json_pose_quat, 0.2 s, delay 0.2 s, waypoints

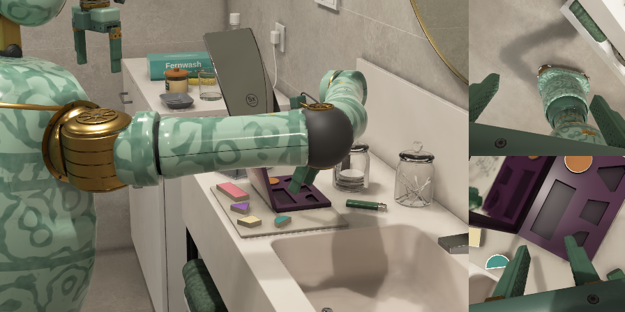R 557 -236 64, -5 38 -92, 99 14 1, 43. L 453 247 243, 0 0 -100, 0 -100 0, 110. Base. Camera -527 -1088 603, 68 65 -33, 69 -73 0
{"right": {"position": [0.557, -0.236, 0.064], "rotation": [0.147, -0.641, -0.742, -0.132], "gripper": 0.043}, "left": {"position": [0.453, 0.247, 0.243], "rotation": [0.000, 1.000, 0.000, -0.001], "gripper": 0.110}, "base": [0.000, 0.000, 0.000]}

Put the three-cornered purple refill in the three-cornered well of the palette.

{"right": {"position": [0.516, -0.252, 0.066], "rotation": [0.102, -0.843, -0.499, -0.173]}, "left": {"position": [0.452, 0.247, 0.243], "rotation": [0.000, 1.000, 0.000, 0.000]}, "base": [0.000, 0.000, 0.001]}
